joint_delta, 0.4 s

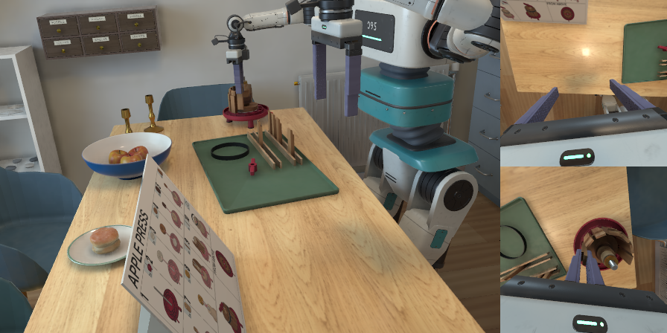R joints 64 90 -67 78 -89 87 23, 361 -629 156, 0 0 -100, -56 -83 0, 12. L joints 116 60 -90 101 108 -109 44, 420 320 356, 0 0 -100, 0 -100 0, 128. Torso joints 379. Base. Camera 863 1198 640, -25 -88 -40, -95 30 -6

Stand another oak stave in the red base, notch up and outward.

R490500492502504480500488 B500500500
